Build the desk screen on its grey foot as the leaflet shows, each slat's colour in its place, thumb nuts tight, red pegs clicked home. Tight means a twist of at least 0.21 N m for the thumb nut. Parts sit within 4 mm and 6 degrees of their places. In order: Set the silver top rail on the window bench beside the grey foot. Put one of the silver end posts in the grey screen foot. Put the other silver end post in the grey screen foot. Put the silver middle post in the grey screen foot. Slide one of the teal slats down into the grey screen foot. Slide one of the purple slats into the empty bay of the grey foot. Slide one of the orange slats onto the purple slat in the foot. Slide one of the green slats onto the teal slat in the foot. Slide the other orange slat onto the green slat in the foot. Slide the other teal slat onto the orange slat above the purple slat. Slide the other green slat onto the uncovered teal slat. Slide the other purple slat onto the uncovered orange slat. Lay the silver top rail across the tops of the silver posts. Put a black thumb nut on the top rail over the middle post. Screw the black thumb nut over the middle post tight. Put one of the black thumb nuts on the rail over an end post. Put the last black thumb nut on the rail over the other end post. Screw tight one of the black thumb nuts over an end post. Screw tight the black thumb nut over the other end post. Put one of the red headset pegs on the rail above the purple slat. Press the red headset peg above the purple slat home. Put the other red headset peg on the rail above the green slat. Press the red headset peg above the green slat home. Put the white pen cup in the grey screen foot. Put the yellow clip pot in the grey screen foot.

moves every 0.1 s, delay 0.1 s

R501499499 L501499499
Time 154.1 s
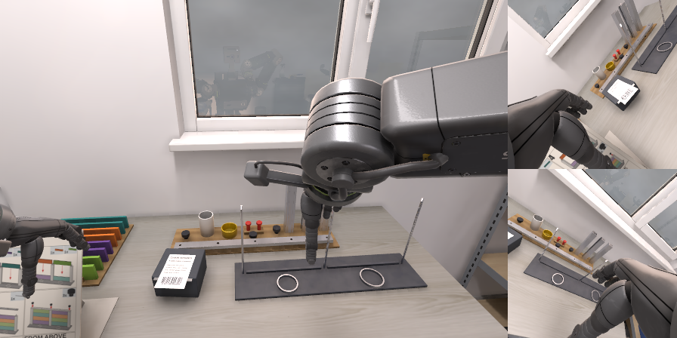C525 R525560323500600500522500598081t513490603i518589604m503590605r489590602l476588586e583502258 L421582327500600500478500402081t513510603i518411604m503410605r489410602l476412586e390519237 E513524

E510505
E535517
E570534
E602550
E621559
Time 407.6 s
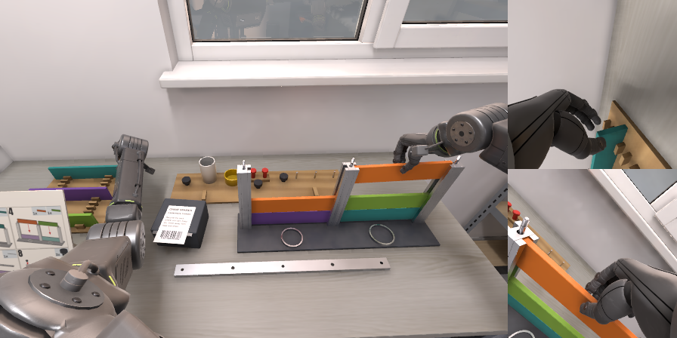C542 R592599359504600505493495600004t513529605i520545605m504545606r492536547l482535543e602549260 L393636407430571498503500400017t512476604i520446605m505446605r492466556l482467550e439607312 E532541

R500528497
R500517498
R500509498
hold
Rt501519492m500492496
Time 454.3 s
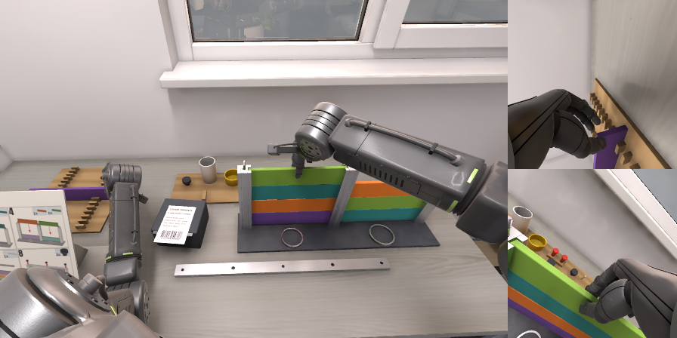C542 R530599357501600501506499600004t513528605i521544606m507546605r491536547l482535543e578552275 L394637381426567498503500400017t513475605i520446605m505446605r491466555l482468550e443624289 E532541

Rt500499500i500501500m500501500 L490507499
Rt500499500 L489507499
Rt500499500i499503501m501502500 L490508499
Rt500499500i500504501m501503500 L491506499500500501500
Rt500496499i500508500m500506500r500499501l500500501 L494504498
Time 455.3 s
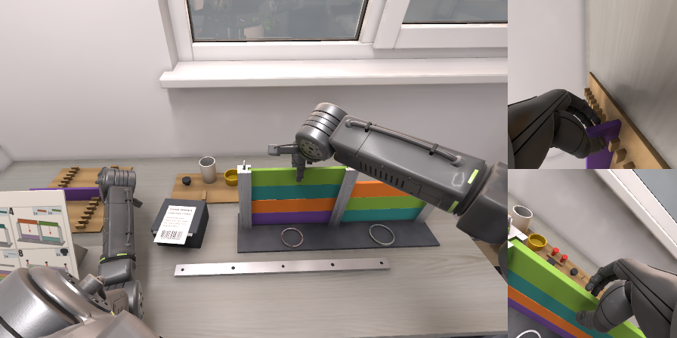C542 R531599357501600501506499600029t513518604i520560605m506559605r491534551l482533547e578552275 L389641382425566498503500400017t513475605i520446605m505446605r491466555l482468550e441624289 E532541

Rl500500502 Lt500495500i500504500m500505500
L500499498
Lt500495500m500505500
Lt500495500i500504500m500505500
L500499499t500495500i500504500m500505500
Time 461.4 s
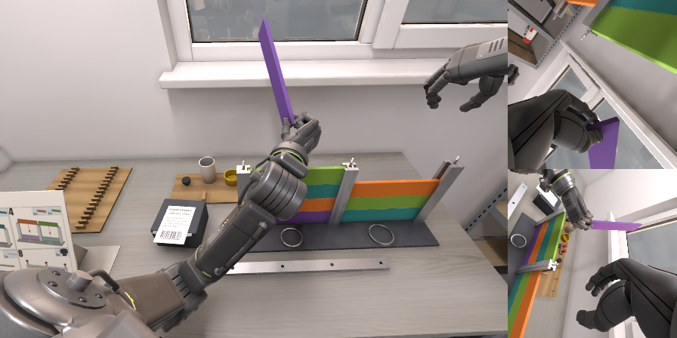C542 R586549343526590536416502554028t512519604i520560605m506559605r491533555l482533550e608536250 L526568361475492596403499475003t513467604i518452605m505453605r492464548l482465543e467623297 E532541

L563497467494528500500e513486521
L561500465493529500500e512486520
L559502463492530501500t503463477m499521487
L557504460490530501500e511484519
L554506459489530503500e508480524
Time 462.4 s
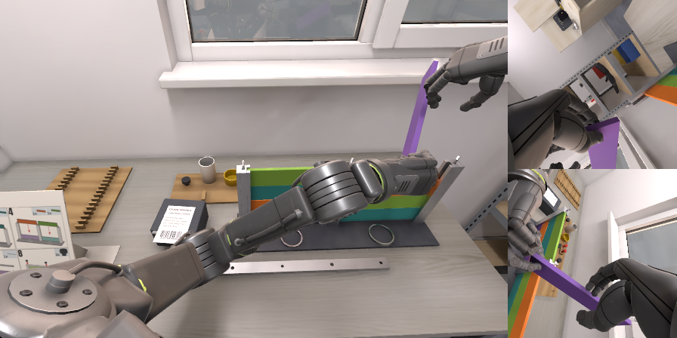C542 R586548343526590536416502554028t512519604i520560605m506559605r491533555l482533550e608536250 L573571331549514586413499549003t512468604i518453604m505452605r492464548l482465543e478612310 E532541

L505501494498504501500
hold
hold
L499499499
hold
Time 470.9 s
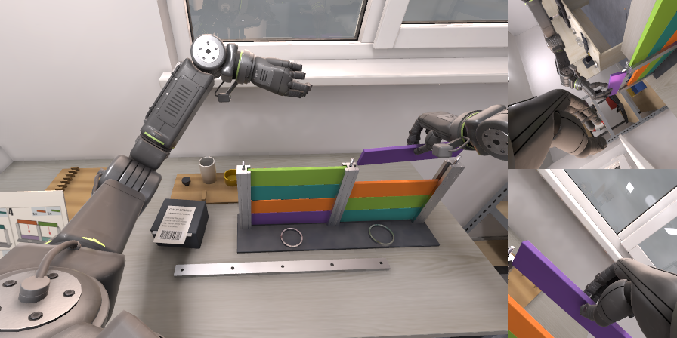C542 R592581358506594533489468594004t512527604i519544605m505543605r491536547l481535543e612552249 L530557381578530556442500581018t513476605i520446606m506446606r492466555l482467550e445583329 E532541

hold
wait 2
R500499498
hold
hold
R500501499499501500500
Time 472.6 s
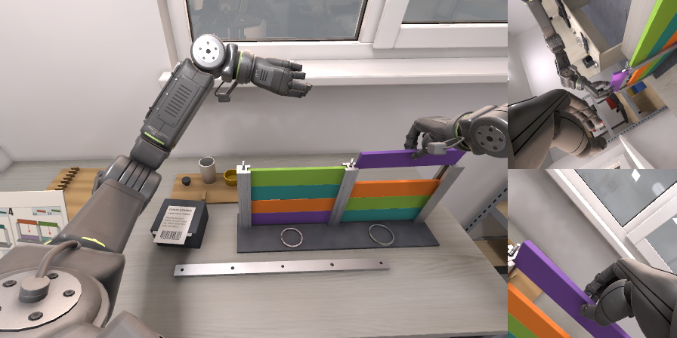C542 R592584357506597525493475597004t512527604i519544605m505543605r491536547l481535543e611552251 L530557381578530556442500581018t513476605i520446606m506446606r492466555l482467550e445583329 E532541

R499502501499500502500
R501502498499501502500
R501501497498500502500
R501501499496500501500
R501502501493500501500
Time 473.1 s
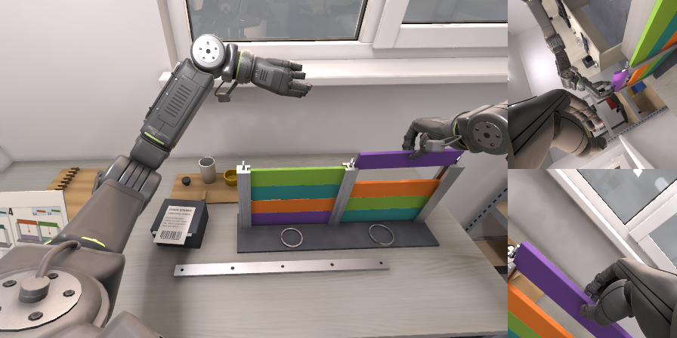C542 R591585358503597523493478597004t512527604i519544605m505543605r491536547l481535543e610552252 L530557381578530556442500581018t513476605i520446606m506446606r492466555l482467550e445583329 E532541

R501504505490500501500
R502504506488500501500
R501503505491500501500
hold
hold
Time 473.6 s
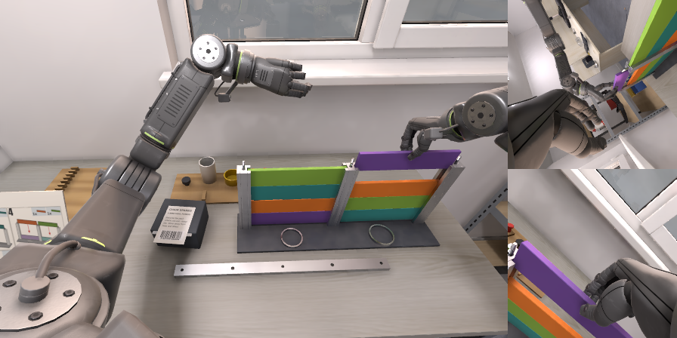C542 R592587360501600509494491599004t512527604i519544605m505543605r491536547l481535543e604551258 L530557381578530556442500581018t513476605i520446606m506446606r492466555l482467550e445583329 E532541

Rt502517494i499493497
hold
hold
R500506498499500500500
R500513498
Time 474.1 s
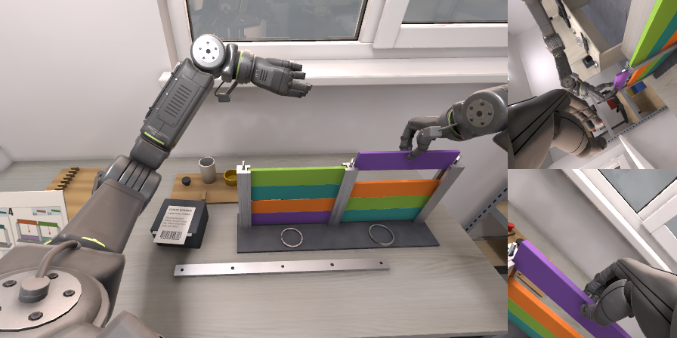C542 R592587360501600509494491599004t512527604i520544605m505543605r491536547l481535543e604551259 L530557381578530556442500581018t513476605i520446606m506446606r492466555l482467550e445583329 E532541

R500521498499501500500
R500523498e498508502 Le503500501
R499521498
R499515498
R500509498
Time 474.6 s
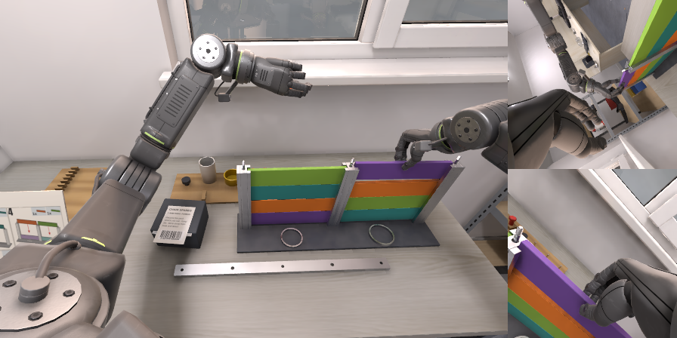C542 R592595360502600507495493600004t512527604i520544605m505543605r491536547l481535543e603554259 L530557381578530556442500581018t513476605i520446606m506446606r492466555l482467550e445583329 E532541

hold
hold
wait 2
L501499497
L503496494499500502500
L507491489497500504500e501489504
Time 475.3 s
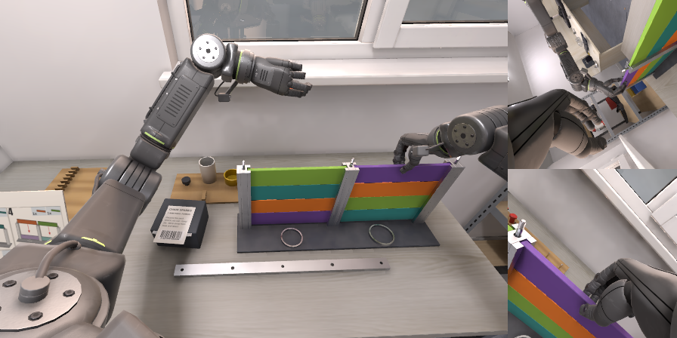C542 R592597360502600508495493600004t512527604i520544605m505543605r491536547l481535543e604555259 L530557381578530556442500581018t513476605i520446606m506446606r492466555l482467550e445583329 E532541

L511485483494500507500e501480507
L515480475492499510500e500472509
L516477468489497513500e500465510
L515476463486493516500e500458510
L511478460484489518500e496451508
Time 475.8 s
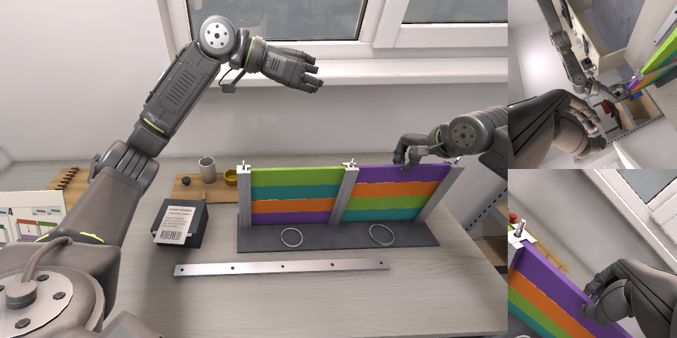C542 R592597360502600508495493600004t512527604i520544605m505543605r491536547l481535543e604555259 L534552374573542553441501581018t513476605i520446606m506446606r492466555l482467550e445575332 E532541

L506482459482484520500e493447505
Re499502502 L498487461480477520500e488443500
L489492464479471520500e483442495
L480497469478464518500e479444490
L472501475477458514500e476448485
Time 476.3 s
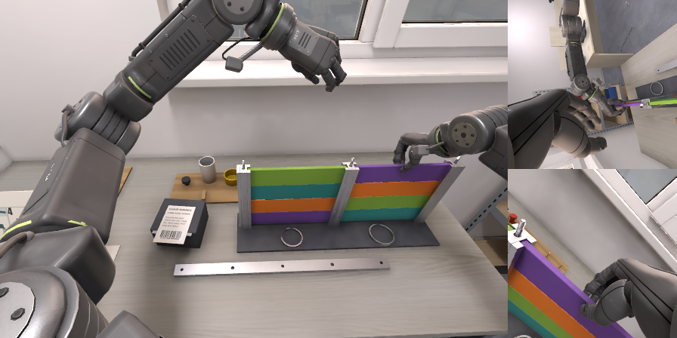C542 R592597360502600508495493600004t512527604i520544605m505543605r491536547l481535543e603555259 L535546358543573553422500563018t513476605i520446606m506446606r492466555l482467550e440553333 E532541

L466505480477453510500e471453480
L461507484477450505500e470459477
L459509488477448501500e469466475
L459510490478449497500e469475475
L461512492480451494500e471481475
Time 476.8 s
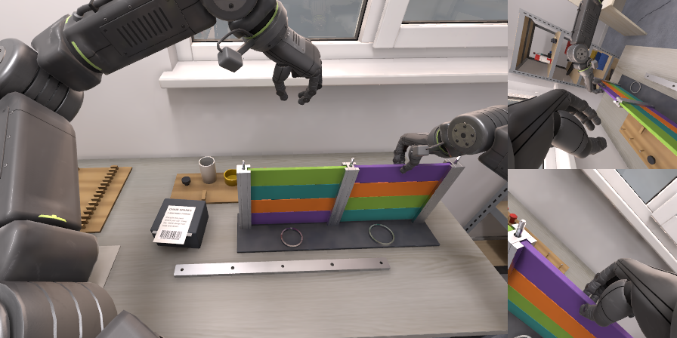C542 R592597360502600508495493600004t512527604i520544605m505543605r491536547l481535543e603555259 L520549350500592538400499501018t513476605i520446606m506446606r492466555l482467550e428534325 E532541

Rt503517493 L464512492482454492500e473486476
L469511493484459491500e476491479
L474510493486464491500e480495482
L480509494488471492500e485497486
L485507494491478493500e489498489
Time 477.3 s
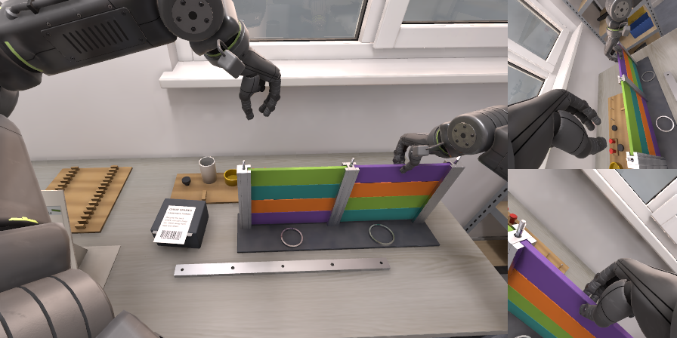C542 R592597360502600508494492600004t513527604i520544605m505543605r491536547l481535543e604555259 L505554347494599510419501441018t513476605i520446606m506446606r492466555l482467550e416529315 E532541

L491504496494485495500
L495502497
hold
hold
hold
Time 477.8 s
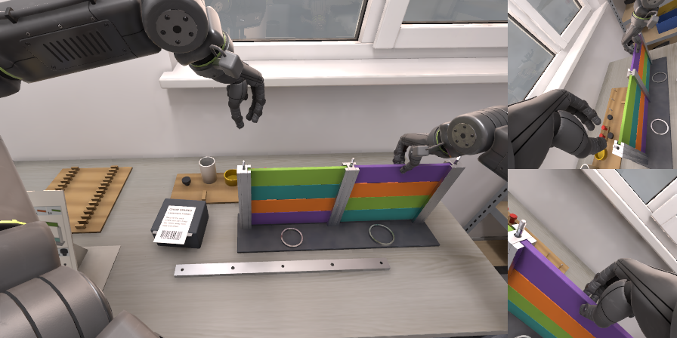C542 R592597360502600508494492600004t513527604i520544605m505543605r491536547l481535543e604555259 L501557345500600500434500425018t513476605i520446606m506446606r492466555l482467550e413529312 E532541

Rt501512497i498495498m499494497
R500500498t500504499i500499499m500498499
Rt500499500i500501500m500501500
Rt500499500i500502500m501502500
Rt500498500i500502500m500502500
R500498499t500498500i500503500m500502500
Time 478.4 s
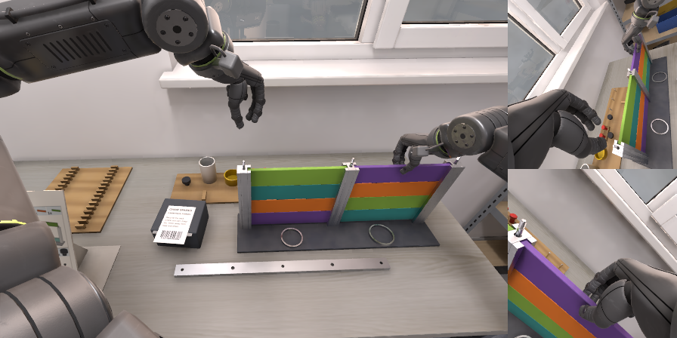C542 R592597360502600508495492600007t512525604i520545605m505545605r491536547l481535543e604555259 L501557345500600500434500425018t513476605i520446606m506446606r492466555l482467550e413529312 E532541

R500491499t500494500i500508500m500508500r500500501l500500501
R500481499t500490500i500515500m500515500l501498502
R500469498t500487500i500517500m500518500r500499505l501498505
R500461498t500491500i500513500r500499503l500499503
R500463498t500496500l500500502
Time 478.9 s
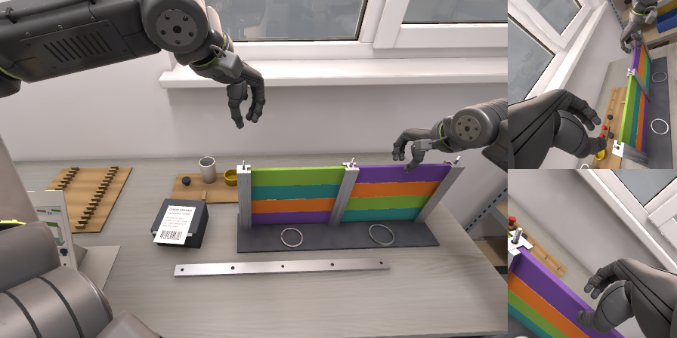C542 R592592360501600508495492600030t512516604i520559605m505558605r491535549l482533545e603553259 L501557345500600500434500425018t513476605i520446606m506446606r492466555l482467550e413529312 E532541

R500471498t500501500r501498503l500500501
R500483498
Rl501500501
Rl500500501
Rr499501502l500500502
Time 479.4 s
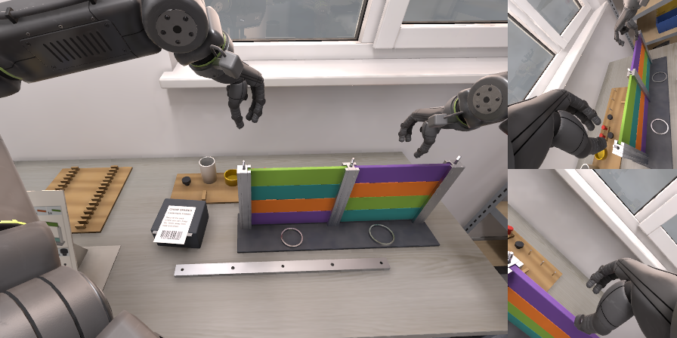C542 R592582360502600508495493600040t512513604i520566605m505565605r492533554l482533548e603548259 L501557345500600500434500425018t513476605i520446606m506446606r492466555l482467550e413529312 E532541

R500499499
hold
hold
R500499498
B500499503
B499498513
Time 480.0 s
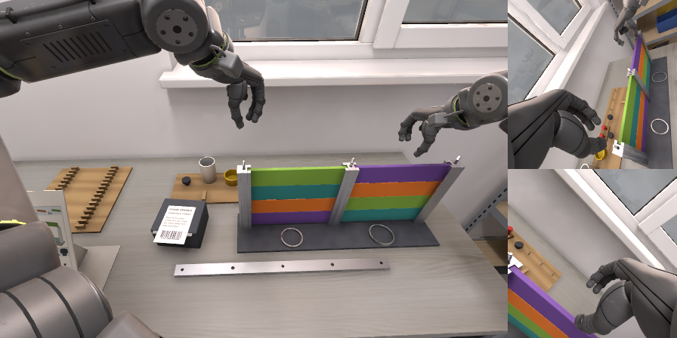C542 R592582360502600508495493600040t512513604i520566605m505565605r491534556l482533550e602548260 L501557345500600500434500425018t513476605i520446606m506446606r492466555l482467550e413529312 E532541

B499496527
B498494541
B498491553
B498490563
B498489571
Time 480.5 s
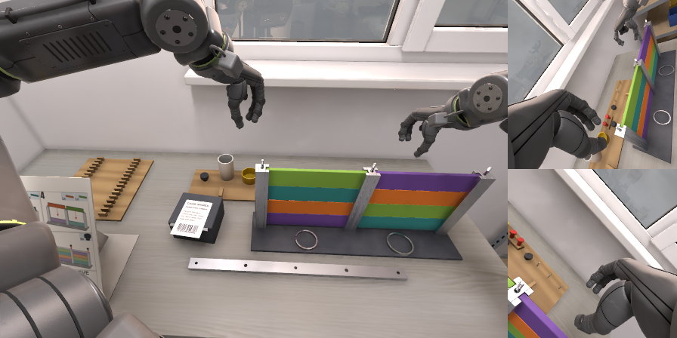C542 R592582360502600508495493600040t512513604i520566605m505565605r491534556l482533550e603548259 L501557345500600500434500425018t513476605i520446606m506446606r492466555l482467550e413529312 E532541

L501499498 B497488577
B497487579
B497487578
B497488574
B497490568
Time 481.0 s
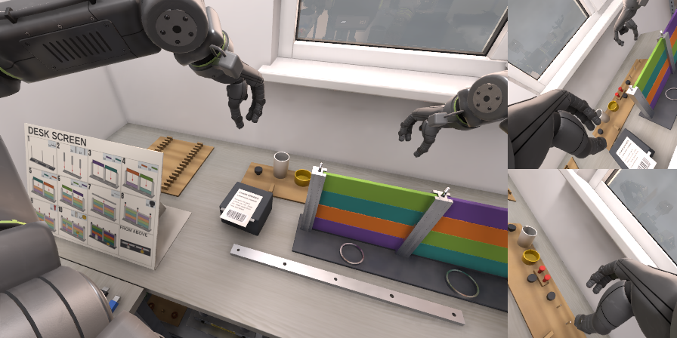C542 R592582360502600508495493600040t512513604i520566605m505565605r491534556l482533550e603548260 L501557345500600500434500425018t513476605i520446606m506446606r492466555l482467550e413529312 E532541

B498491559
B499493548
B499494535
R501500498500500500500 B499497521
R501499498
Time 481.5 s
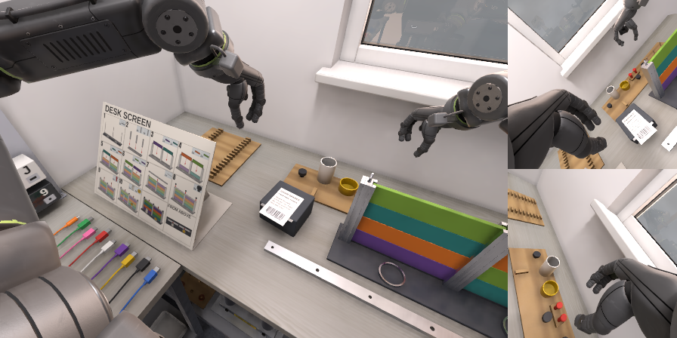C542 R592582360502600507495493600040t512513604i520566605m505565605r491534556l482533550e603548260 L501557345500600500434500425018t513476605i520446606m506446606r492466555l482467550e413529312 E532541

hold
hold
hold
hold
hold
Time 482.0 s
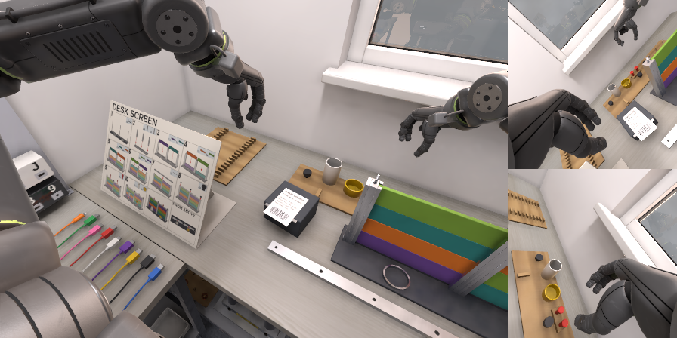C542 R592582360502600507494493600040t512513604i520566605m505565605r491534556l482533550e602548260 L501557345500600500434500425018t513476605i520446606m506446606r492466555l482467550e413529312 E532541

E495500
E475500
E443500
E408500
E382500
E370500
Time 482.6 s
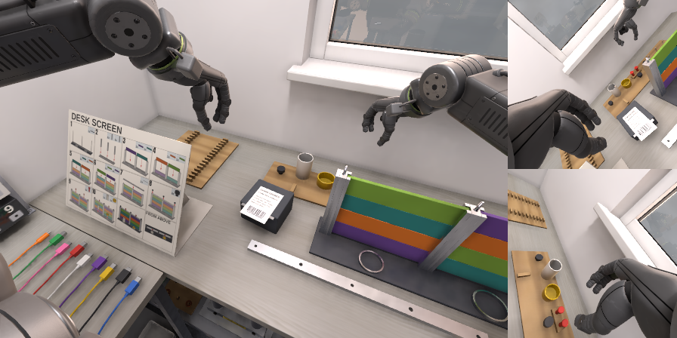C542 R567582373500600508477493597040t512513604i520566605m505565605r491534556l482533550e595548277 L480557343500600500448500414018t513476605i520446606m506446606r492466555l482467550e399529295 E522541

E374500
E396500
E431500
hold
hold
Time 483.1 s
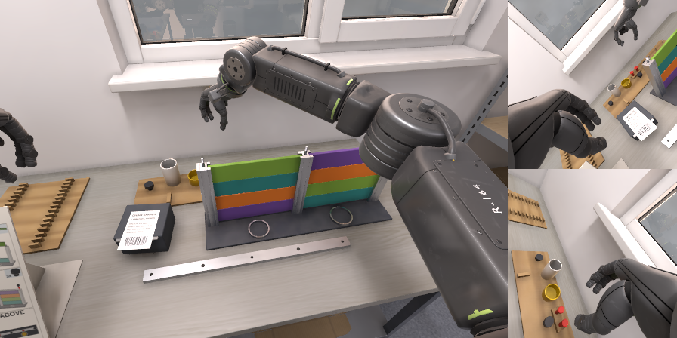C542 R475582384496600506427493568040t512513604i520566605m505565605r491534556l482533550e553548319 L420557310500600500505500400018t513476605i520446606m506446606r492466555l482467550e380529225 E488541

hold
hold
hold
hold
R507500492500501500500 L504507500i500499500m500499500
R515500485500502500500 L508516501500499500500t500506500i500494500m500494500e498506507
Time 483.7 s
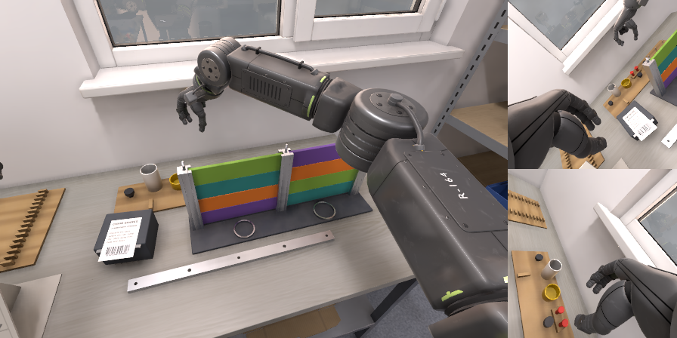C542 R467582382496600506423493564040t512513604i520566605m505565605r491534556l482533550e548548322 L416557306500600500510500401018t513476605i520446606m506446606r492466555l482467550e380529219 E485541

R525500474500504500500 L513530503500498500500t500511500i500489500m500488500e497509511
R534501465499506500500 L518541505500497500500e498507515
R542502457499507500500 L521551506500497500500e500503518
R547503452498508500500 L524556507500497500500e500505524
R550507451498509499500 L525560507500497500500e501508531
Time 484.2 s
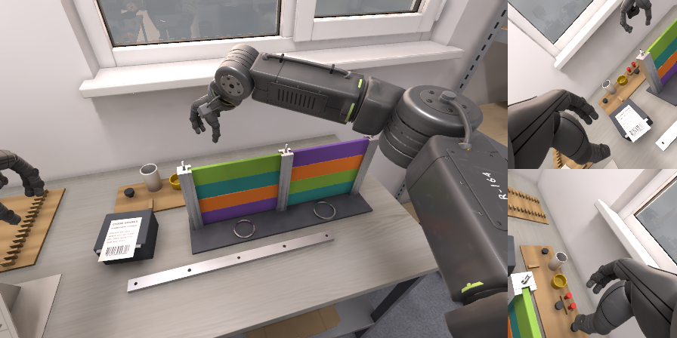C542 R479582370496600507428492569040t512513604i520566605m505565605r491534556l482533550e564547321 L422572308500600500513500401039t512486605i520435606m506434606r492466555l482467550e379531223 E485541

R552512454498510499500 L525561508500497500500e502510536
R553520459498511499500 L525562508501496500500e503515540
R554527466497511499500 L525562508501496500500e505517543
R553535473497511499500 L525562507501496500500
R552541480497512499500 L525561507500497500500
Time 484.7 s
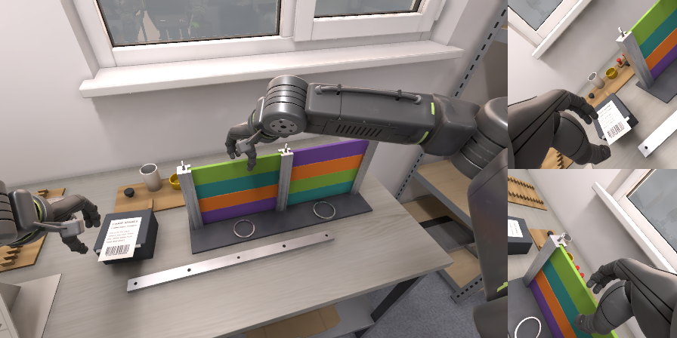C542 R500589353498600505439494579040t512513604i520566605m505565605r491534556l482533550e587548314 L432598312500600500519500402040t513487605i520435606m506434606r492466555l482467550e380535238 E485541

R551546485498512499500 L524561507500497500500
R550548489498512499500 L524561508500497500500e517527548
R549549491498511500500 L524562508501496500500e520532547
R548550491498511500500 L523561508501496500500e522533544
R548550491498512500500 L519557506e520535535
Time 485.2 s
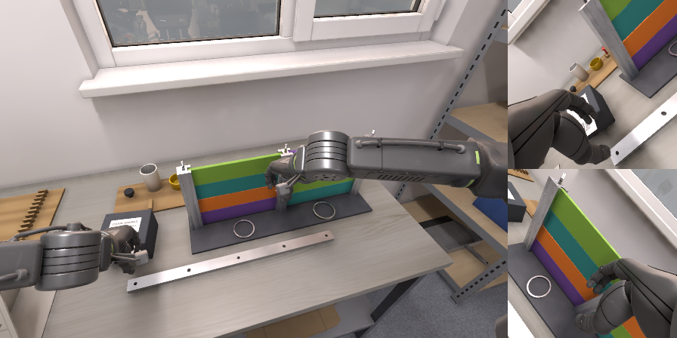C542 R521609348499600503454497589040t512513604i520566605m505565605r491534556l482533550e603557304 L442624315500600500523500403040t513487605i520435606m506434606r492466555l482467550e386546258 E485541

R547550491498512499500 L514551504500498500500
R547549492498512499500 L507540501
R546549492499511499500 L503529500
R539547493499510499500 L500516499
R530545494499507499500
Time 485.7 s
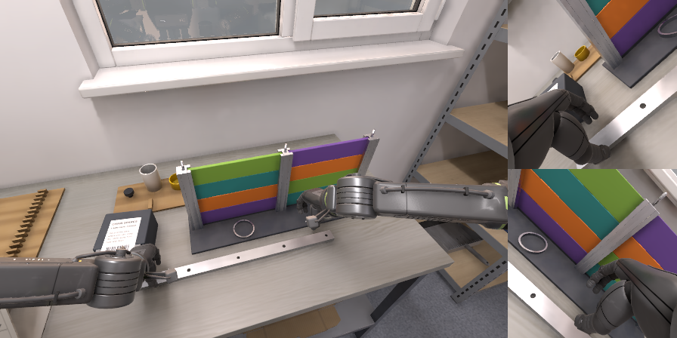C542 R541630345499600501469499595040t512513604i520566605m505565605r491534556l482533550e614563293 L446642317500600499526499403040t513487605i520435606m506434606r492466555l482467550e392558268 E485541

R517537496e499508499
R508528498500502500500
R502516499
hold
hold
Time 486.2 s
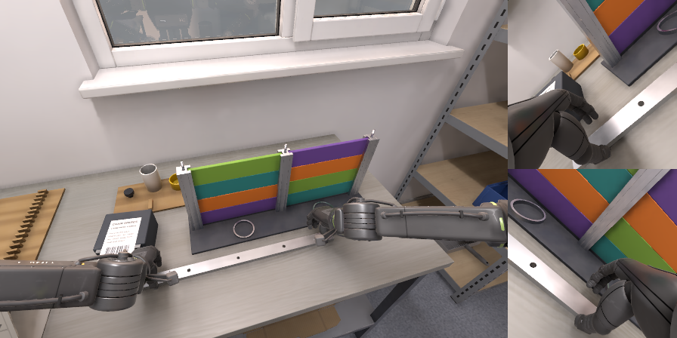C542 R547643344500600500474500597040t512513604i520566605m505565605r491534556l482533550e615567290 L446644317500600500526500403040t513487605i520435606m506434606r492466555l482467550e393560268 E485541

hold
R499499499
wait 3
R498499500 L498500500
hold
hold
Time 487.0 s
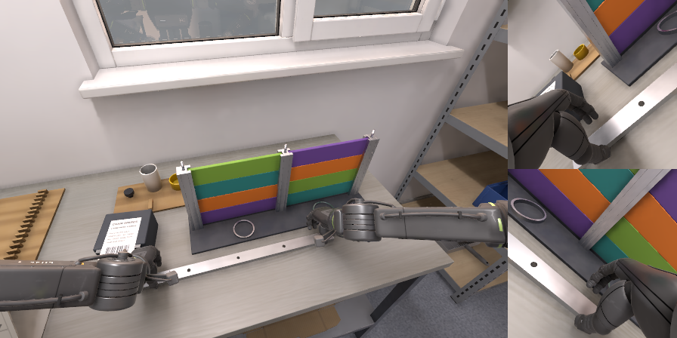C542 R546643344500600500474500597040t512513604i520566605m505565605r491534556l482533550e615567291 L446644317500600500526500403040t513487605i520435606m506434606r492466555l482467550e393560268 E485541

L499499499
hold
hold
R500506499 L500506499501500500500
R500512499 L500512498
R500516498 L500516498
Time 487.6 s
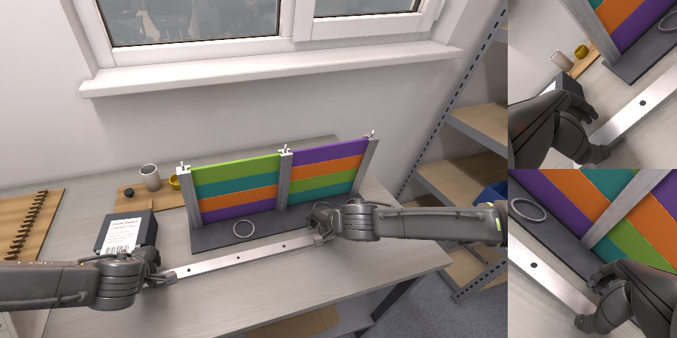C542 R546644344500600500474500597040t512513604i520566605m505565605r491534556l482533550e614567291 L446645317500600500526500403040t513487605i520435606m506434606r492466555l482467550e392560268 E485541

R500515498500500499500 L500514498
R500510498 L500509499
hold
L500501499
hold
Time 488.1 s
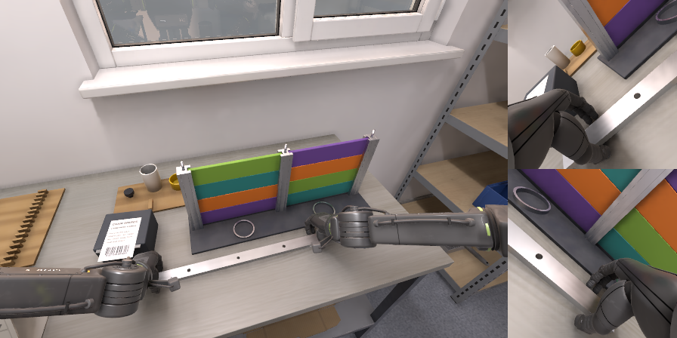C542 R546649344500600500474500597040t512513604i520566605m505565605r491534556l482533550e613570292 L446649317500600500526500403040t513487605i520435606m506434606r492466555l482467550e393564269 E485541

hold
Rt500505500i500495500m500495500 L500500499t500494500i500506500m500506500
R500501499 L500501499
Lt500493500i500506500m500506500
Rt500504500i500495500m500495500 Lt500494500i500507500m500506500
Rt500504500i500495500m500495500 L499501500t500494500i500502500m500506500
Lt500493499m500506499
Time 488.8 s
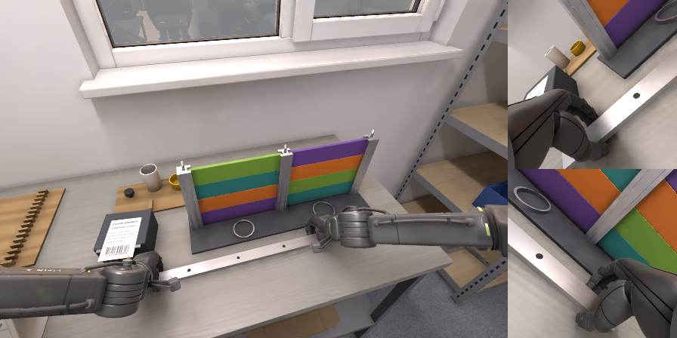C542 R546649344500600500474500597031t512516604i520561605m505560605r491534556l482533550e613570293 L446649317500600500526500403029t512482605i520441606m506441606r492466555l482467550e393564269 E485541

Rt500505500i500495500m500495500 Lt500498499
Rt500505500i500495500m500495500 Lt501491498i500506499
Rt500501500i499495500m501500500 Lt501484496i499510498m499506497r500500498l501500498
Rt501505499i499498499m500498499 Lt502478494i499511497m499509496
Rt501513497i499496498m500496498r500500498l501500499 Lr500500497
R500501499t502520495i499493498m499492497l501500498 Lt502480494l501500498
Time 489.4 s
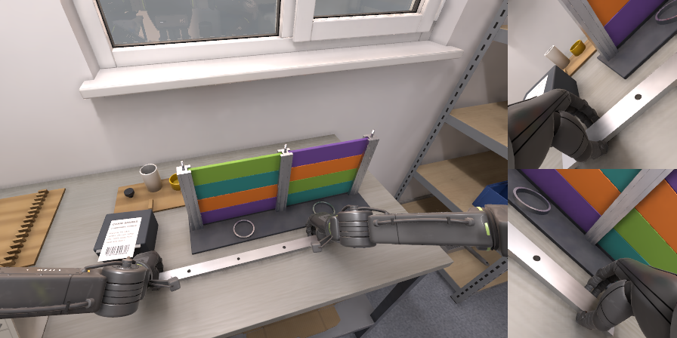C542 R546649344500600500474500597026t512517605i520555606m506556605r491534556l482533550e613570293 L446649317500600500526500403023t512481605i520445606m505444605r492466554l482467549e393564269 E485541

Rt502520495i499492498r500500497 Lr500500498
Rm499491497l501500498 Lr500500498l500500498
R500498500t502519495i499491498r500500498l501500498 L500498499
R500494500r500500498 L500493499r500500498l500500498
R500488500r500500498l500500498 L500488499
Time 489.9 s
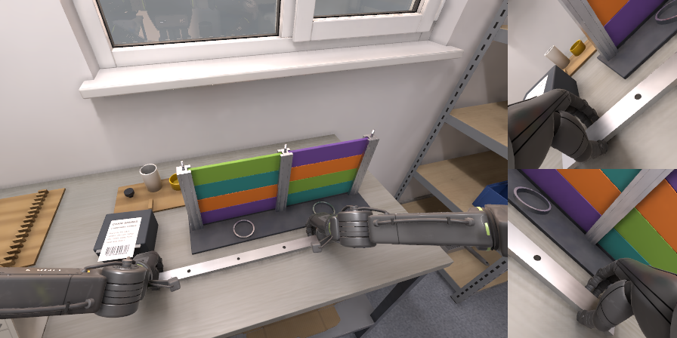C542 R546649344500600500474500597023t512519604i520555605m505555605r491533552l483533547e613570292 L446649317500600500526500403023t512480604i520445605m505444605r492466551l482467546e393564269 E485541

R500483499 L499483499r500500498l500499498
R500482498r500500498l500500498 L499483498
R499483498 L499484499
R500487499r500501498l500501498 L500488499r500499499l500499499
hold
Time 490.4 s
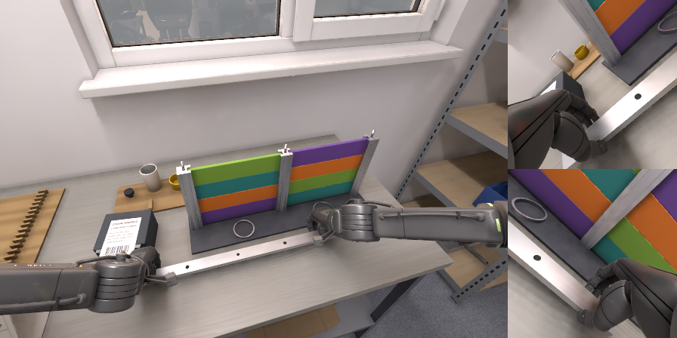C542 R546643344500600500474500597023t512519604i520555606m505555605r492533550l482533544e614568291 L446643317500600500526500403023t513480604i520445605m505444605r492467549l482466544e392561267 E485541

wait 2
Rr500501499l500501499 Lr499499499l500499499
hold
R500498500 L500497499
R501491501500500501500 L501490501
R503482503r500501499 L502481503
R505468506 L504467506
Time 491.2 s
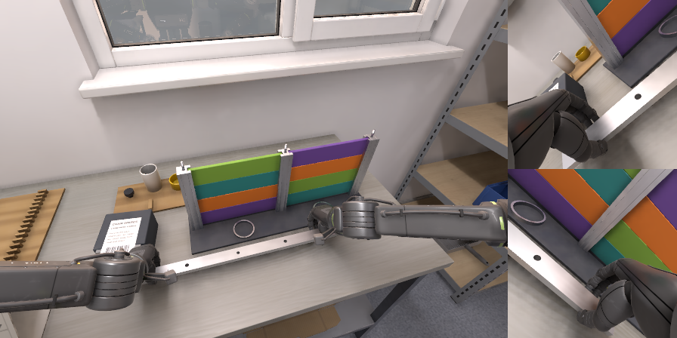C542 R546641344500600500474500597023t512519604i520555606m505555605r492535548l482535542e615567290 L446641317500600500526500403023t513480604i520445605m505444605r491465547l482465542e392560267 E485541

R507456508 L507456509
R508444511 L509445512e504465503
R510438512 L510438513e505460502
R510434514 L510434514e505459500
R510434514 L510434513e507462499
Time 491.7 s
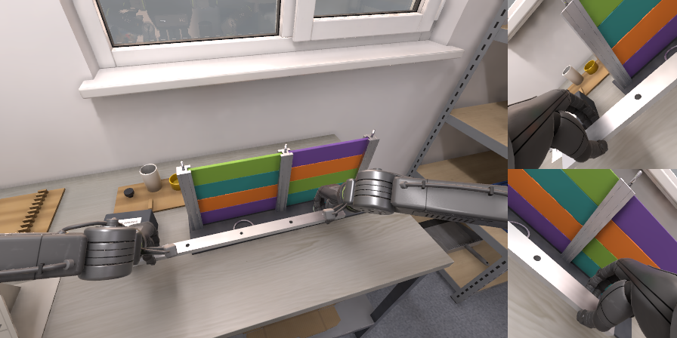C542 R549624348500600500474500597023t512519604i520555606m505555605r492536547l482535542e618561286 L449623321500600500526500403023t512480604i520445605m505444605r491465547l482465542e392549267 E485541

R511434515 L511434515e510461500
R513435517 L513436517500500499500e516455501
R517440524 L518439524e523457507
R522446531 L523446531e529465513
R528457539 L528456539e535477522
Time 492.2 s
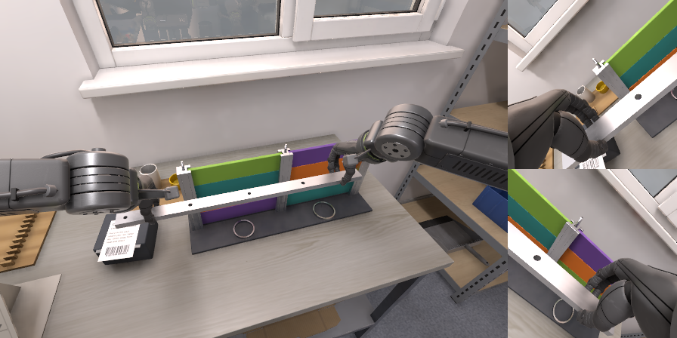C542 R555597355499600500474500597023t512519604i520555606m505555605r492536547l482535542e620555284 L454596328500600500526500403023t512480604i520445605m505444605r491465547l482465542e397531268 E485541

R533466546 L532467546
R536476550 L536476550
R537484552e485492520 L537484551
R534491548 L534492547
R529497540 L529498540
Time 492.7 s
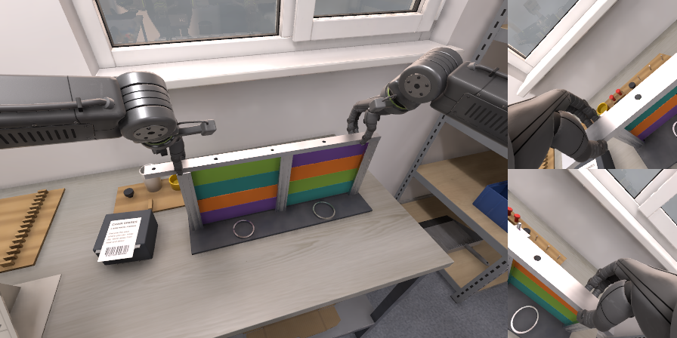C542 R568583374499600499474501596023t512519604i520555606m505555605r492536547l482535542e616552290 L468583347500600499526499403023t512480604i520445605m505444605r491465547l482465542e414525278 E485541

R519505526 L519507526
R509512512 L509512513
R502511503 L502512503
hold
hold
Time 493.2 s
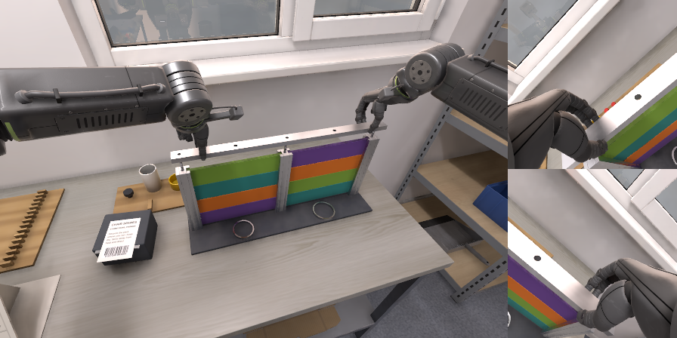C542 R576585385499600500474500597023t512519604i520555606m505555605r492536547l482535542e612551294 L476585358500600500526500403023t512480604i520445605m505444605r491465547l482465542e424529285 E485541

hold
hold
R499499501500500499500 L498500500500499500500t501481495i498511497m500508498r500499499
R498499502 L498501500
R498499502 L498501500499499499500
